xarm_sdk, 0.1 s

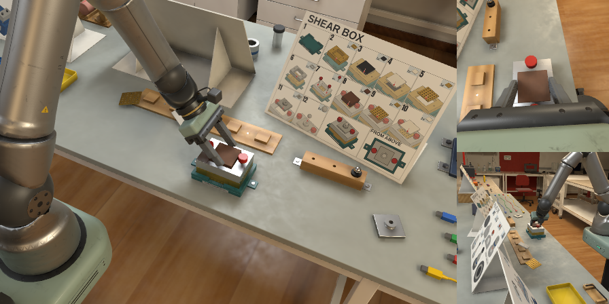R 423 -206 81, 1 -64 -76, -100 -1 0, 59. Base. Camera -204 -481 802, 63 27 -73, 43 -90 5
arm.set_servo_cartesian([423.5, -205.6, 80.7, -180.0, -40.1, -89.5])
arm.set_gripper_position(457)
base.move(0.0, 0.0, 0.0)

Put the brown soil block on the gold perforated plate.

arm.set_gripper_position(619)
base.move(0.0, 0.1, 0.0)
